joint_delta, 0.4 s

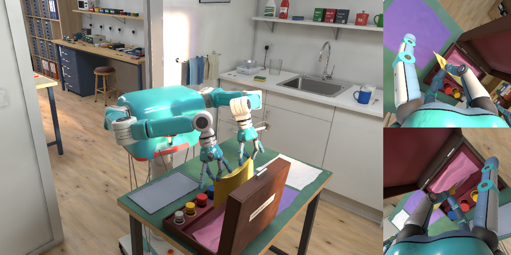R joints 99 40 -67 68 -96 86 40, 630 -141 234, 36 6 -93, -92 -15 -37, 0, tips 0 -3 123, 84 0 118, 0 10 122, -75 0 122. L joints 103 31 -67 70 -101 95 69, 592 76 236, 36 7 -93, 92 15 37, 0, tips 0 3 122, 75 0 122, 0 -11 122, -75 0 122. Torso joints 361. Base. Camera 1324 -772 847, -73 54 -41, 59 81 2

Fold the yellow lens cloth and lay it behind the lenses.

R471502498426476430400500t500508495i501500500m500490495r499500500 L513406470366451445485500t500493496i500500500m500509495r499500500 B500500500
